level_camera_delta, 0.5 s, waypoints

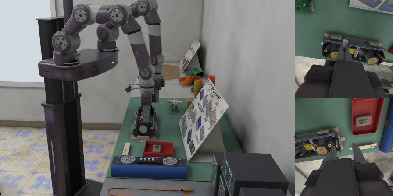R 2 562 1334, 0 100 1, -5 1 -100, 52. L 54 559 1570, 1 100 0, -6 0 -100, 5. Base. Camera 697, 0 33 94, 100 -1 0

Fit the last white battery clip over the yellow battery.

R506509371499500500500 L442555467499499501495 B500500500
